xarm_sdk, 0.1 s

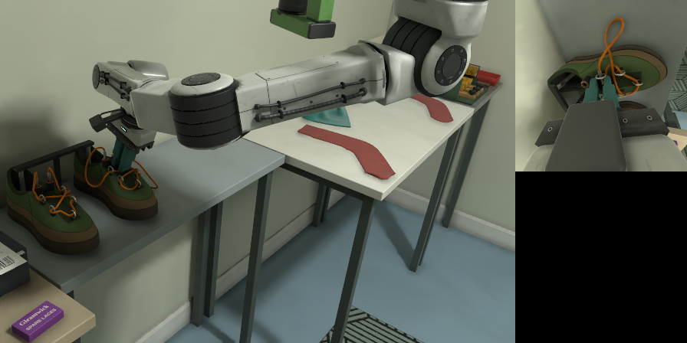R 797 335 101, 32 12 -94, -88 -33 -34, 13. Camera -203 718 664, 70 -54 -47, -56 -82 10
arm.set_servo_cartesian([796.6, 335.4, 100.8, -159.9, 0.1, -69.5])
arm.set_gripper_position(113)

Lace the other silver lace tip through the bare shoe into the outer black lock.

arm.set_servo_cartesian([796.8, 335.2, 100.6, -159.9, 0.2, -69.6])
arm.set_gripper_position(0)
